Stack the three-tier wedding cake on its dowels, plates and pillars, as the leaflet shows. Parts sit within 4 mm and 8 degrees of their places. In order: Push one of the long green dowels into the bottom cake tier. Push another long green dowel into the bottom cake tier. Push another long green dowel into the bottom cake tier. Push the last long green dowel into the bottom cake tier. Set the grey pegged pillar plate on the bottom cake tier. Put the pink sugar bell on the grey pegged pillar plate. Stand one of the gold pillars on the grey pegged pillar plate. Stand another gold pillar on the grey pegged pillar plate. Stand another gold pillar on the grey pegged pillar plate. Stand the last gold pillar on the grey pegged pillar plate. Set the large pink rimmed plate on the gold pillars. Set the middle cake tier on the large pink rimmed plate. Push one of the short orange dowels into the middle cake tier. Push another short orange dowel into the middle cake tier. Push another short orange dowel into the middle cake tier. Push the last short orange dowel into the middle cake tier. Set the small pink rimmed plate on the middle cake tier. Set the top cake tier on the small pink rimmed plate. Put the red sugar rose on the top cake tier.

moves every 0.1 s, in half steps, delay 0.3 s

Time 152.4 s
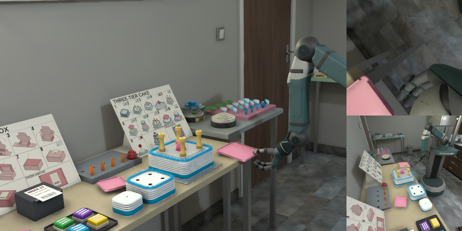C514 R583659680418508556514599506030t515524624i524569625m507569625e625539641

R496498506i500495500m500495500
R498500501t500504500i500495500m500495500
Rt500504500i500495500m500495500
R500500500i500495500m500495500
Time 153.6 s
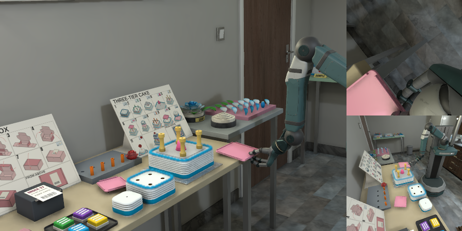C514 R579659683418508556514599506004t516536624i524555626m507554625e625539641

R502488499t502515494i498490497m499493495
R503476497
R503470497501500502500
R501468497
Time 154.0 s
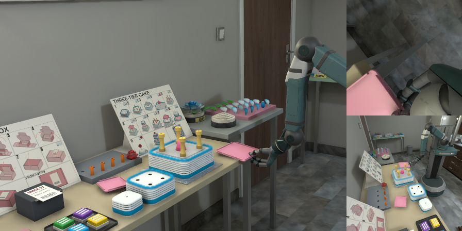C514 R579659683418508556514599506001t515538624i524555625m506553625e625539641

R503462497500500500500
R505450496498500496500
R506434495497500497500
R506422495497500497500
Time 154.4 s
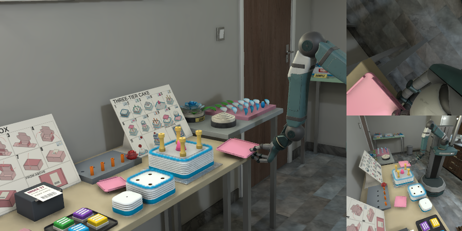C514 R580653682418508556514599506000t515538624i524553625m506552624e628534638

R506420495496500495500
R506418495496500495500
R506418493496500495500
R506416493497500497500
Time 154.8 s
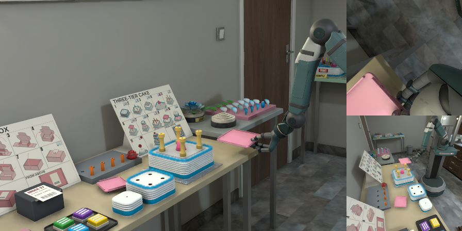C514 R581639681418511556516599504000t515538624i524553625m506552624e637521630

R506418495497500497500
R506422495496500495500
R505436496
R503454497499500498500
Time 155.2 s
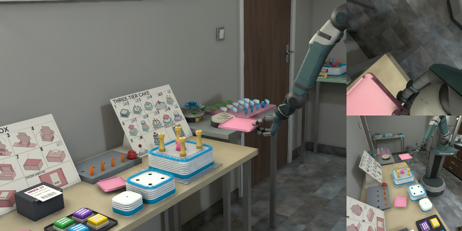C514 R583621679419516556520598501000t515538624i524553625m506552624e651509618

R500476500
hold
hold
hold
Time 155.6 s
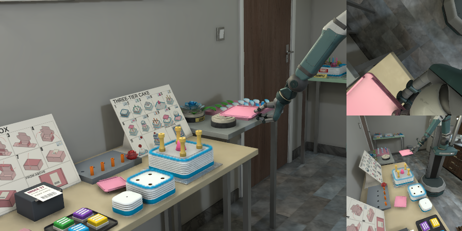C514 R584607678419520555523597499000t515538624i524553625m506552624e663504608

hold
B506500503
B516500508
B527500514
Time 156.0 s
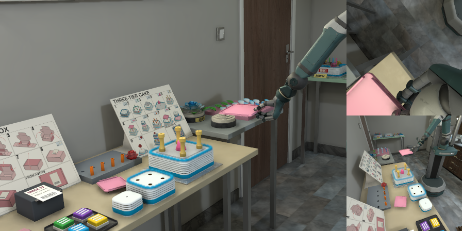C514 R584607679419520555523597499000t516538624i524553625m506552624e663504608

B537501520
Rt501514495i498492497m499494498 B546501525
R497500499 B553501527
R497500497 B559502530
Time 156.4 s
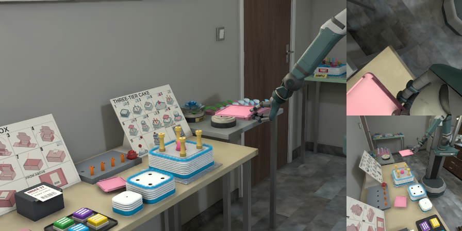C514 R577607673418520554523597499000t516538624i524553625m506552624e657504604

B563502533
B565502533
B565502533
B563502533
